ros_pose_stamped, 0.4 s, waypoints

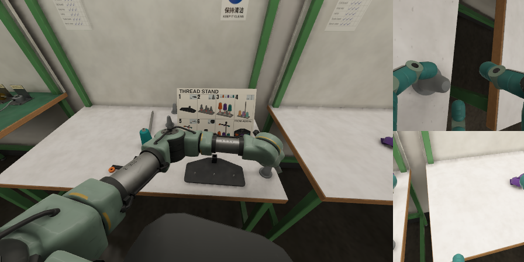R 461 -473 356, 94 -3 -34, -20 -86 -47, 142, tips 0 -82 147, 71 41 147, -71 41 147. L 568 -187 106, 57 -38 -73, 61 -40 68, 55, tips 0 36 147, 31 -18 147, -31 -18 147. Base. Head 15 40. Camera 106 18 591, 73 20 -65, 26 -97 0
right_pose: {position: {x: 0.4607, y: -0.4726, z: 0.3560}, orientation: {x: -0.787, y: 0.227, z: -0.556, w: 0.139}}
right_gripper: {position: 0.1421}
right_thumb: {thumb_x: 0.0000, thumb_y: -0.0819, thumb_z: 0.1467}
right_index: {index_x: 0.0707, index_y: 0.0408, index_z: 0.1467}
right_middle: {middle_x: -0.0707, middle_y: 0.0408, middle_z: 0.1467}
left_pose: {position: {x: 0.5678, y: -0.1874, z: 0.1055}, orientation: {x: 0.819, y: 0.441, z: 0.173, w: 0.323}}
left_gripper: {position: 0.0555}
left_thumb: {thumb_x: 0.0000, thumb_y: 0.0357, thumb_z: 0.1468}
left_index: {index_x: 0.0309, index_y: -0.0180, index_z: 0.1465}
left_middle: {middle_x: -0.0309, middle_y: -0.0180, middle_z: 0.1465}
base: {forward: 0.0000, left: 0.0000, turn_left: 0.000}
head: {pan: 0.259, tilt: 0.704}

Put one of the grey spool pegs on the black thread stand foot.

right_pose: {position: {x: 0.4610, y: -0.4722, z: 0.3559}, orientation: {x: -0.788, y: 0.227, z: -0.556, w: 0.139}}
right_thumb: {thumb_x: 0.0000, thumb_y: -0.0818, thumb_z: 0.1467}
left_pose: {position: {x: 0.5625, y: -0.1915, z: 0.0468}, orientation: {x: 0.819, y: 0.441, z: 0.173, w: 0.323}}
left_thumb: {thumb_x: 0.0000, thumb_y: 0.0358, thumb_z: 0.1468}
left_index: {index_x: 0.0309, index_y: -0.0184, index_z: 0.1471}
left_middle: {middle_x: -0.0309, middle_y: -0.0184, middle_z: 0.1471}
